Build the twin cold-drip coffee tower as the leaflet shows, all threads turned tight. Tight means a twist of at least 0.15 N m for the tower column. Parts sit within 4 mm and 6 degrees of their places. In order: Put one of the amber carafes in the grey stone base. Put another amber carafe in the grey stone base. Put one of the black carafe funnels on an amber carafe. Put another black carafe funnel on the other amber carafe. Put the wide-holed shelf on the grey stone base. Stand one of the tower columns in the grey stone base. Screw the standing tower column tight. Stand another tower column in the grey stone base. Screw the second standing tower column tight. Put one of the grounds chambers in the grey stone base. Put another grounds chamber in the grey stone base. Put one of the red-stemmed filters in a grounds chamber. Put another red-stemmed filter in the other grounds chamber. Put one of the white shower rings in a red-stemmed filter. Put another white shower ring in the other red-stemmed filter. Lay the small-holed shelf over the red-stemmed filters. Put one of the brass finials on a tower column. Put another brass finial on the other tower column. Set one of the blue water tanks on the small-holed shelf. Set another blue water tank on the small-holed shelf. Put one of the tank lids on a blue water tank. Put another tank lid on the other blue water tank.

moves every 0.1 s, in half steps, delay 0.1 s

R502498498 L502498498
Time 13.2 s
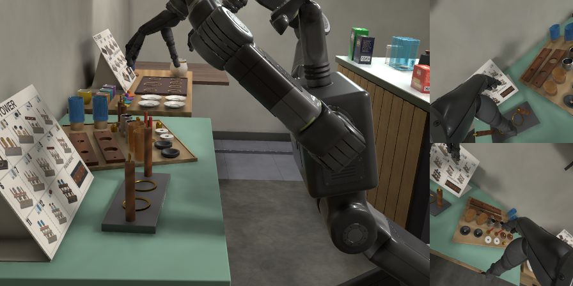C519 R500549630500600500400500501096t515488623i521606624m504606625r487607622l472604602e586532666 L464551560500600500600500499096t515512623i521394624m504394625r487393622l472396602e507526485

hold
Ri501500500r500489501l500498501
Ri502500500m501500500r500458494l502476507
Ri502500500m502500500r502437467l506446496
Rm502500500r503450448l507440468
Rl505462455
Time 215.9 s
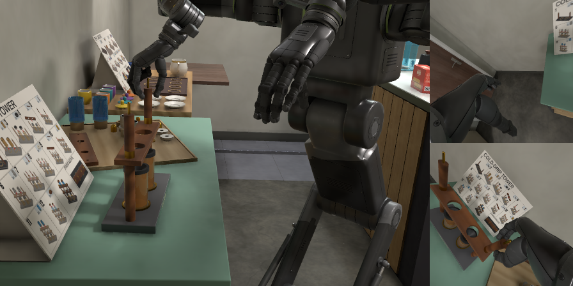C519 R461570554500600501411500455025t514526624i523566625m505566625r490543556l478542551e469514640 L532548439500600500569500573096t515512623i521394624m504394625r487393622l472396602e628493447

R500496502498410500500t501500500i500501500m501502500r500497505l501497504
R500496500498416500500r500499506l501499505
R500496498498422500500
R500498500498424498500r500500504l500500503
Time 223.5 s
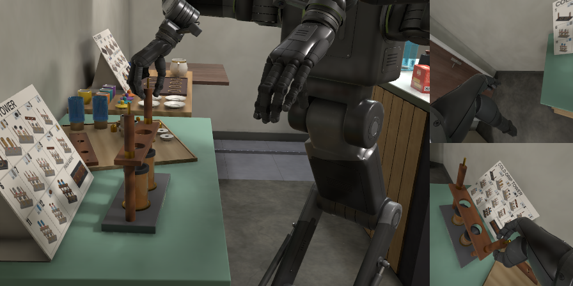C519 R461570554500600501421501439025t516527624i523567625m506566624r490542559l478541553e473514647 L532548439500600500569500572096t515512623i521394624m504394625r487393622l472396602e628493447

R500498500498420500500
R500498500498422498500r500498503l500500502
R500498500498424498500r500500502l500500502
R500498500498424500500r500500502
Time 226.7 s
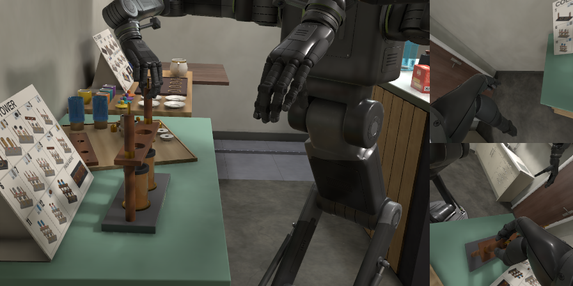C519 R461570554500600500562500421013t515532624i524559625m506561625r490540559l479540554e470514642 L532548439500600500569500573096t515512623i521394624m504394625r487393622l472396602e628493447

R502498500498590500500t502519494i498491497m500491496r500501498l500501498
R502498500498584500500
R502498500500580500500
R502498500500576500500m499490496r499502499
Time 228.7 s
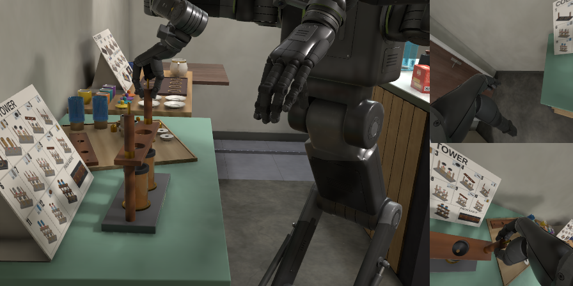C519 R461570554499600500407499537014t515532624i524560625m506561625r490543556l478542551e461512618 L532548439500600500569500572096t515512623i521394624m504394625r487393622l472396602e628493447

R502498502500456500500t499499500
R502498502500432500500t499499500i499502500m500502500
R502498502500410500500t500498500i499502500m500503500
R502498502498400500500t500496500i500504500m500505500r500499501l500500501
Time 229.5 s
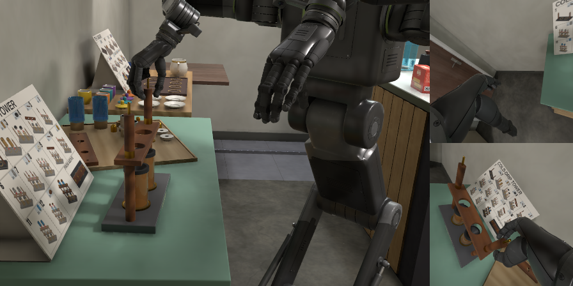C519 R461570554501600501420501440026t515526624i523568625m506568625r490541559l478541554e473514647 L532548439500600500569500572096t515512623i521394624m504394625r487393622l472396602e628493447

R500496498496418500500l500500503
R500496500498422500500r500500502l501500502
R500496500498422500500r500500502l501500501
R500498500498422500500l501500501
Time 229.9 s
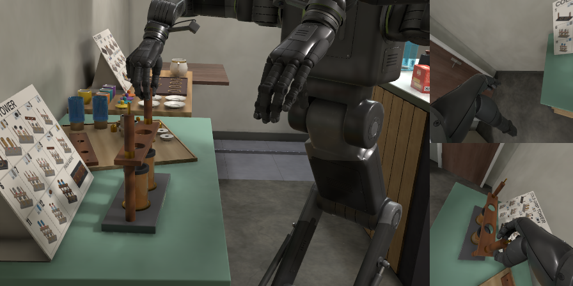C519 R462570554500600501470501405027t515526624i523568625m506568625r490541564l478540558e478515654 L532548439500600500569500572096t515512623i521394624m504394625r487393622l472396602e628493447

R500498498498420500500l500499501
R500498498498414500500e471492461 Le500502500
R502498498498408500500 Le500494502
R502496498498404500500
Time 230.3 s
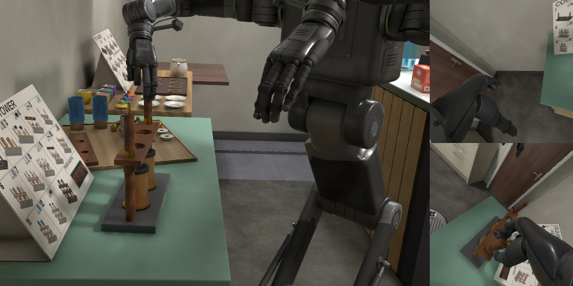C519 R461570554500600501530500405027t515526624i523568625m506568625r490541566l478539559e474514649 L532548439500600500569500572096t515512623i521394624m504394625r487393622l472396602e628493447

R502498500500400500500
R502498500500400500500
R502498500500398500500e462494413
R502498500500398502500
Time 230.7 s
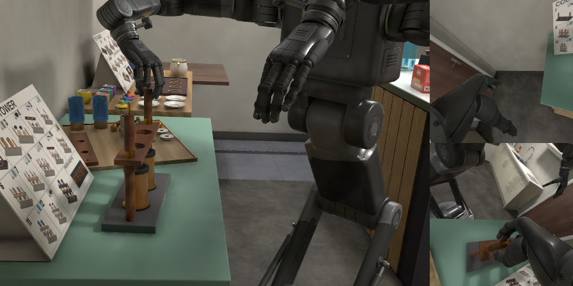C519 R461570554500600499586499448027t515526624i523568625m506568625r490541566l478539559e466513634 L532548439500600500569500572096t515512623i521394624m504394625r487393622l472396602e628492447

R502498500502418502500
R504500500502458500500
hold
R502498504
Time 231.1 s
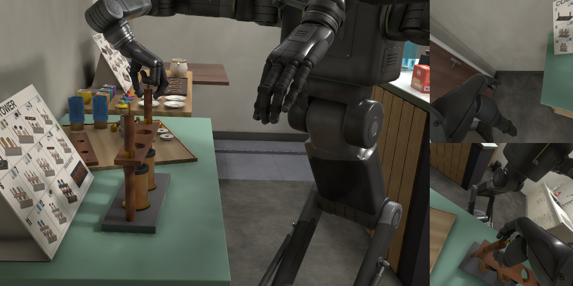C519 R461570553501600499600499502027t515526624i523568625m506568625r490541566l478539559e462513620 L532548439500600500569500572096t515512623i521394624m504394625r487393622l472396602e628492447

hold
hold
hold
R502500498
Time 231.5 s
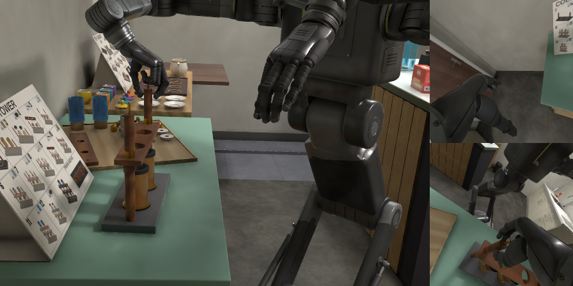C519 R461570554501600500600499502027t515526624i523568625m506568625r490541566l478539559e462513620 L532548439500600500569500573096t515512623i521394624m504394625r487393622l472396602e628492447

hold
hold
hold
Rt500505500i500495500m501495500
hold
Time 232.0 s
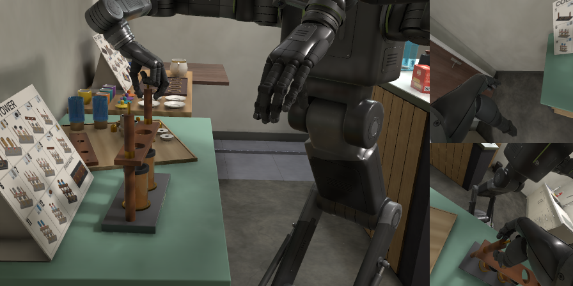C519 R461570554501600500600499502026t515526624i523567625m506568625r490541566l478539559e462513620 L532548439500600500569500572096t515512623i521394624m504394625r487393622l472396602e628492447

Rt500505500i500495500m500495500
Rt500503499i500499499m500499499l501500500
Rt502515495i499494498m499494497r500500499l501500499
R504498500500504502500t503528488i498487495m499488494r500500497l501500497
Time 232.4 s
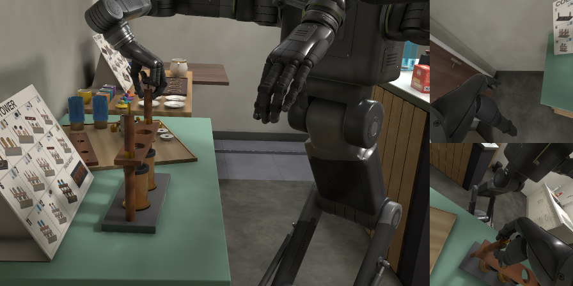C519 R461570554501600500600499502018t515530624i523563625m506562625r490541566l479539559e462513620 L532548439500600500569500572096t515512623i521394624m504394625r487393622l472396602e628492447

R504498500500520502500t504536483i498483493m499484492e502494516
R504496502500540500500i498483493m500486493r500500497l501500497
R504496502500568500500i497482493m500485493r500500497l501501498
R504496502500588500500t505534484i496483494l501501498
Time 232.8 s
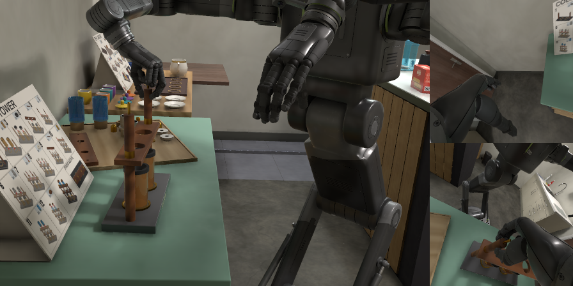C519 R461570554500600500598500481013t514533623i525561624m507561624r490540562l479539556e463512624 L532548439500600500569500572096t515512623i521394624m504394625r487393622l472396602e628492447

R504496502500598500500t505532485i496484494m498485493r500500497l500500498
R504496502500600500500t505530487i497486495m498487494l500500498
R504498500500602500500t505526489i498487495m499488495r500501497l500500498
R504498498498600500500t505524491i499488496m500490496l500501498
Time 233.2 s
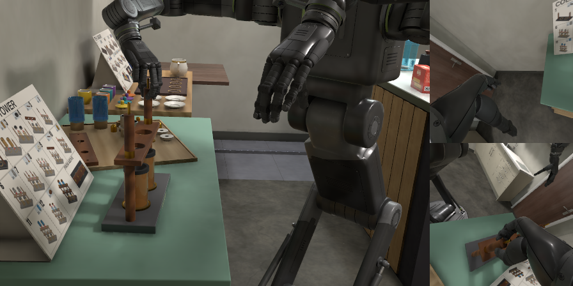C519 R461570554500600501561501421013t514533623i523561625m505560624r490540559l479540553e469513640 L532548439500600500569500573096t515512623i521394624m504394625r487393622l472396602e628492447

R504496500498594500500t504522492i499489496m501491496r500501498
R504496500498586500500t504521492i498490496r500501498l500501499
R504498498500580500500t504520493i498490497m500492497l500501499
R504498498500578502500t504520493i498491497r500501499
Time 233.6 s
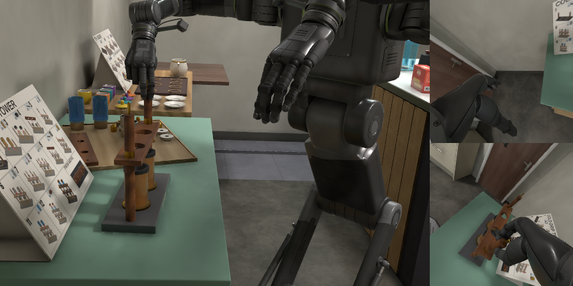C519 R461570554500600500498500400014t514532624i524561625m506561624r490542556l478541551e477514652 L532548439500600500569500573096t515512623i521394624m504394625r487393622l472396602e628492447

R504496498500578502500t504522492i498489496m499491496r500501499
R504498498500580500500
R504498498500584500500
R504498498500588500500t504523491e467494455 Le500500502
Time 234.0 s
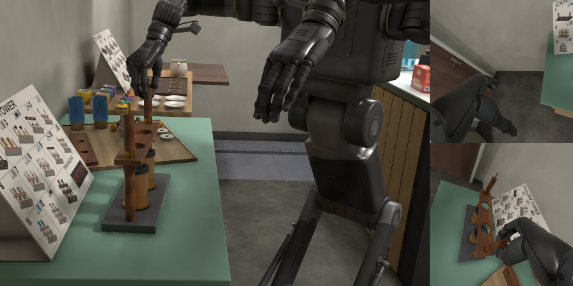C519 R461570554501600500443500418013t515532624i524561625m505560624r490543556l478541551e478514653 L532548439500600500569500572096t515512623i521394624m504394625r487393622l472396602e628492447

R502498498500594502500t504524491i498488496m500490496
R502496498502598502500
R502498498502602500500t504525490m500490495
R502498498502602500500
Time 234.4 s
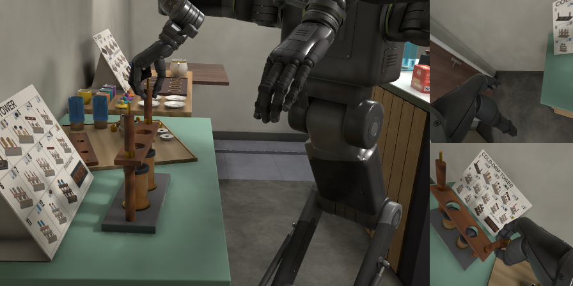C519 R461570554500600500403500474013t515533624i524561625m506561624r490543556l478541551e469513640 L532548439500600500569500573096t515512623i521394624m504394625r487393622l472396602e628492447

R502496498502602502500t504523491e464492391
R502496500502580502500
R502496500502540502500
hold
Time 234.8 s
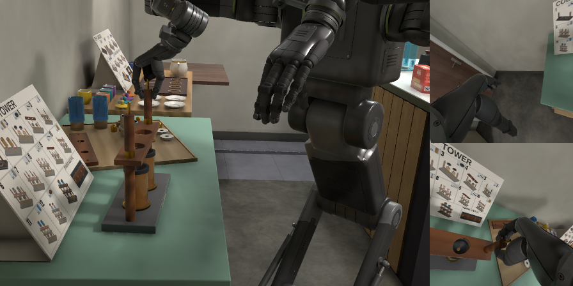C519 R461570554500600500407500536013t514532624i524561625m506561624r490543556l478541551e462512620 L532548439500600500569500572096t515512623i521394624m504394625r487393622l472396602e628492447

hold
hold
hold
hold
hold
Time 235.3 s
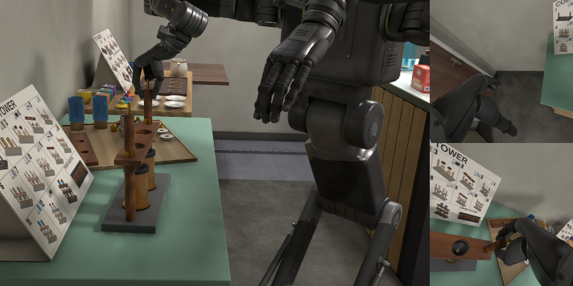C519 R461570554500600500407499538013t515532624i524561625m506560624r490543556l478541551e461512618 L532548439500600500569500573096t515512623i521394624m504394625r487393622l472396602e628492447

hold
R500494500500498500500t502512497i499494498m500495498
R500494500500494500500t500501500i500499500m500499500
R502496500498478500500t500499500i500501500m500501500
R502496500500458500500t500499500i500502500m500502500
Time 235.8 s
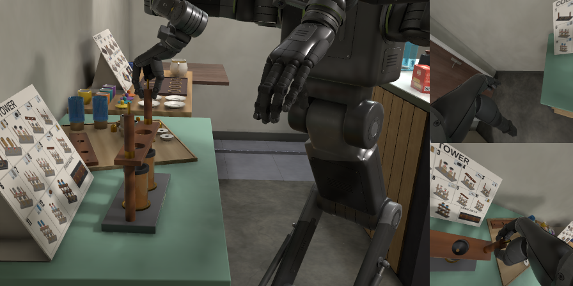C519 R461570554500600500406500534016t514531624i524562625m506561624r490543556l478541551e462512618 L532548439500600500569500572096t515512623i521394624m504394625r487393622l472396602e628492447

R502498502500432500500t500499500i500503500m500502500
R502498502500412500500t500498500i500503500m500503500
R504498504500404500500t500497499i500503500m500503500
R502498504498402500500
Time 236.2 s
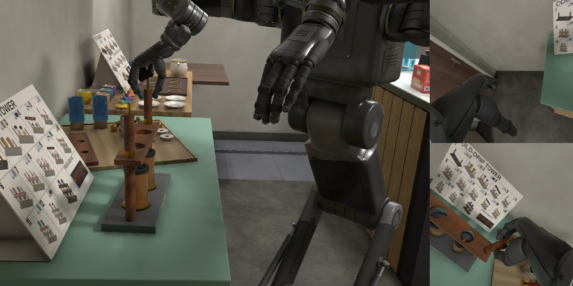C519 R461570554500600501402500481021t514528624i524565625m506564624r490543556l478541551e465513632 L532548439500600500569500572096t515512623i521394624m504394625r487393622l472396602e628492447

R502498502498402498500t500498500i500502500r500498502l500499501
R502498502500406498500m500501500r500498506l501498505
R502498500498412500500m501502501r500499505l500499504
R502498500498420500500r500499503l501498504
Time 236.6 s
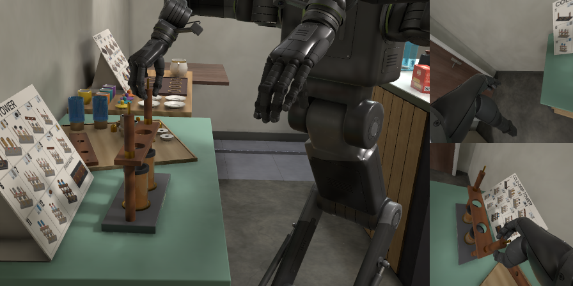C519 R461570554500600501439501421026t514526624i524567625m506566625r490541560l479540554e475515650 L532548439500600500569500572096t515512623i521394624m504394625r487393622l472396602e628492447

R500498500498424500500t501500500r500500505l500499504
R500498500498424498500
R500500500498424498500l500501503
R502498498500420500500r500500502
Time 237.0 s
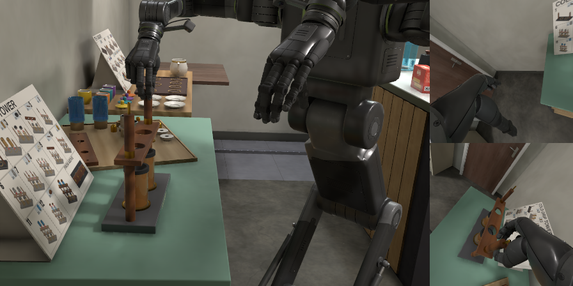C519 R461570554500600500491500400027t515526624i524567625m507568625r490541565l478539558e478515654 L532548439500600500569500572096t515512623i521394624m504394625r487393622l472396602e628492447

R502498498500412500500e471490461 Le498500500
R502498500500408500500
R502496498498404500500
R504500500500400500500
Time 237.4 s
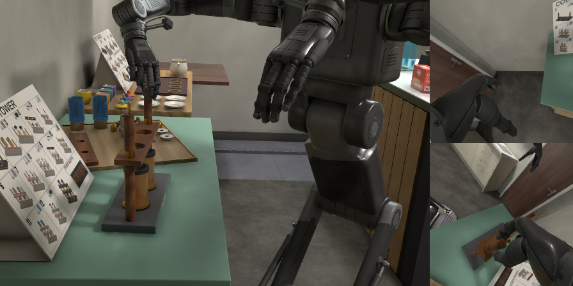C519 R461570554500600500553500415027t515526624i524567625m507568625r490540566l478540559e472513646 L532548439500600500569500572096t515512623i521394624m504394625r487393622l472396602e628492447

R502498500500400500500e460490417 Le502500500
R502498500500400500500
R502498498500398500500
R504498500502416500500
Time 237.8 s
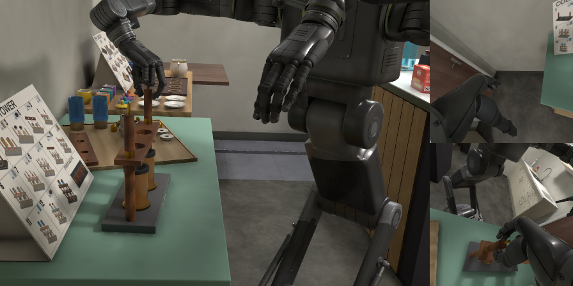C519 R461570554501600499597499474027t515526624i524567625m507568625r490540566l478540559e464512629 L532548439500600500569500572096t515512623i521394624m504394625r487393622l472396602e628492447

R504498500502458502500
R502498502
hold
hold
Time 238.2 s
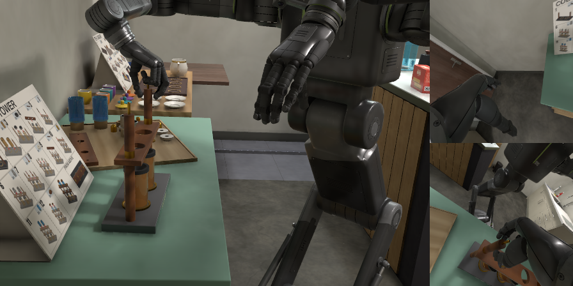C519 R461570554500600500600500502027t515526624i524567625m507568625r490540566l478540559e462512620 L532548439500600500569500572096t515512623i521394624m504394625r487393622l472396602e628492447

hold
hold
R502500500
hold
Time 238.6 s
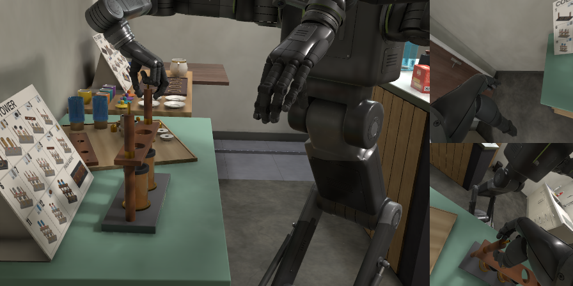C519 R461570554500600500600500502027t515526624i524567625m507568625r490540566l478540559e462512620 L532548439500600500569500573096t515512623i521394624m504394625r487393622l472396602e628492447

hold
hold
Rt500504500i500496500m500495500
hold
Ri500495500m500494500
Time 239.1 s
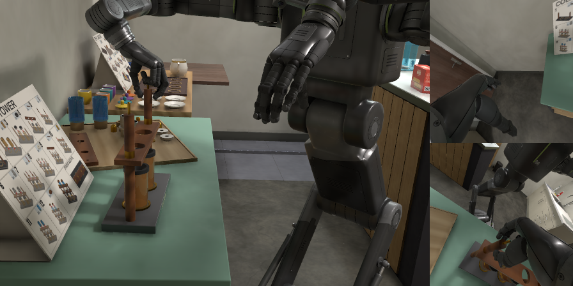C519 R461570554500600500600500502022t515528624i524565625m507565626r490540566l478540559e462512620 L532548439500600500569500572096t515512623i521394624m504394625r487393622l472396602e628492447

Rt500503500i500496500m500496500
Rt500507498i499497499m500496498r500500499
R502498500500504500500t502521493i498491497m499491495r500500497l500500498
R502498500500520500500t504533485i497485494m499485492l501500497e504496516
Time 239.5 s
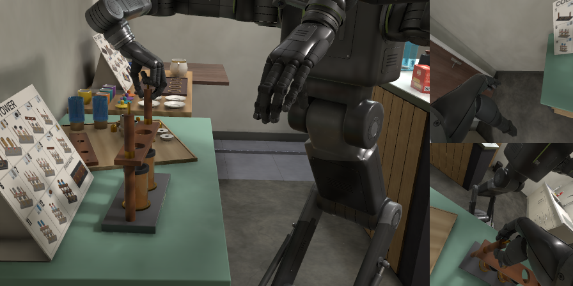C519 R461570554500600500600500502016t515530624i523562625m507561625r490540566l478540559e462512620 L532548439500600500569500572096t515512623i521394624m504394625r487393622l472396602e628492447

R504498502500540500500t504534484i498484493m499485492r500500497
R504498502500568500500t504535484i498482493m499483492r500500497l501501498
R504498502500588500500l500500498
R504498502500598500500t504533485i497484494r500500497l500500498
